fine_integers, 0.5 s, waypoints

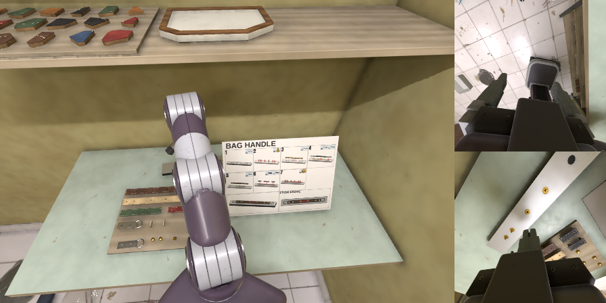R 386 -547 77, 0 1 -100, -100 5 0, 3. L 381 218 182, 0 0 -100, 0 -100 0, 94. Base. Head -64 47. Camera -22 -73 780, 30 -61 -73, -90 -44 0
38612,-54735,7719,-21609,22653,143,265,38108,21774,18226,31412,-2,-21,9400,0,0,0,-11138,8149

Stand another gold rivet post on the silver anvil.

32130,-64767,6758,-19124,24866,67,0,38100,21745,18228,31412,-1,-16,9400,5,-6,-2,-11130,8150
